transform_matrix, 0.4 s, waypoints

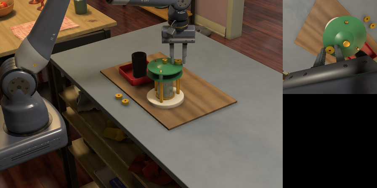R 579 -151 163, -1 0 -100, -82 58 0, 28. Base. Camera -214 -1224 842, 44 73 -52, 85 -53 -4
matrix: -0.577 -0.816 -0.005 0.579 -0.816 0.577 -0.004 -0.151 0.007 0.002 -1.000 0.163; gripper: 0.028
base: 0.000 0.000 0.000

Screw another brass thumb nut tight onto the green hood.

matrix: -0.581 -0.814 -0.006 0.579 -0.814 0.581 -0.004 -0.151 0.007 0.003 -1.000 0.170; gripper: 0.036
